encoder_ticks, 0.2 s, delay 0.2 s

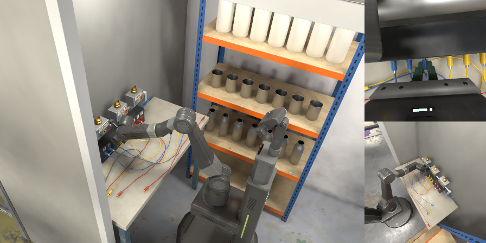R joints -18 37 70 -8 52 22, 687 105 867, 38 0 -93, -1 -100 0, 12. Torso joints 265. Base. Camera -248 1150 2256, 33 -68 -66, -88 -47 4
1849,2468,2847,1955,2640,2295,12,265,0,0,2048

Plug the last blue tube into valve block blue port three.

1851,2484,2827,1945,2622,2298,0,265,0,0,2048
